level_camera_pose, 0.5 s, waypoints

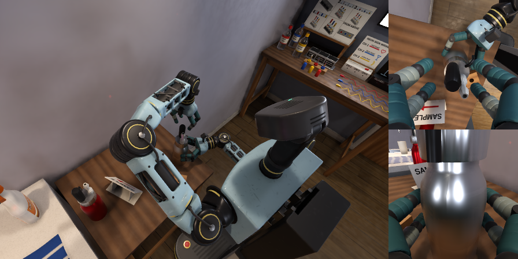R 33 859 560, -95 8 -30, -30 0 95, 66, tips 18 -41 131, 19 42 131, -19 42 131, -19 -42 131. L 39 678 591, 5 100 7, 86 -1 -51, 48, tips 18 32 131, 19 -33 131, -19 -32 132, -19 32 131. Base. Camera 951, 9 77 63, 99 -11 0
R508715390405508470470500595066t500500500i500500500m500500500r500500500 L510670398505600507586499449048t500500500i500500500m500500500r500500500 B500500500

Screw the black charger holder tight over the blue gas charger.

R508715390405508470470500595052t499526496i498462490m498461491r498537490 L505670398496600507584499554048
